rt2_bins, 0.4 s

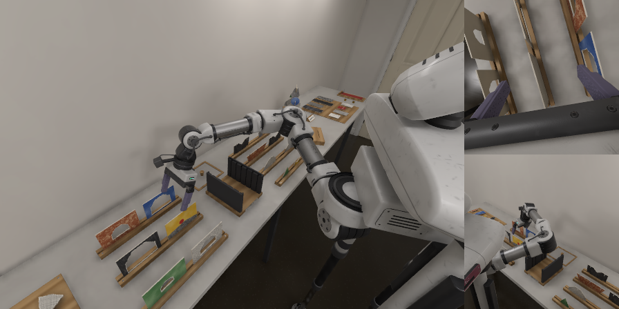R 756 -12 175, 19 38 -91, 87 -49 -3, 110. Base. Camera 444 440 753, 19 -78 -60, -96 -26 3

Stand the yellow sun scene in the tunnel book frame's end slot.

0 128 131 119 126 125 143 0 128 128 128
